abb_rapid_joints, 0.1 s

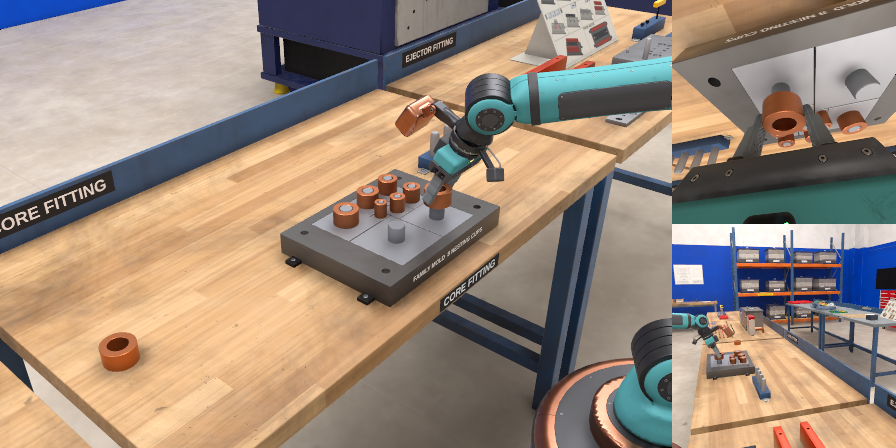R joints -30 -18 119 -15 58 36, 506 199 961, 42 -1 -91, 2 100 0, 51. Camera -150 1231 1619, 57 -64 -51, -75 -66 -2
MoveAbsJ [-29.7,-18.5,118.8,-14.7,58.4,35.9], vmax, fine, tool0;
g_MoveTo 50.6;

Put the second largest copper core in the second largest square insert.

MoveAbsJ [-29.8,-18.4,119.4,-14.8,57.8,36.3], vmax, fine, tool0;
g_MoveTo 40.6;
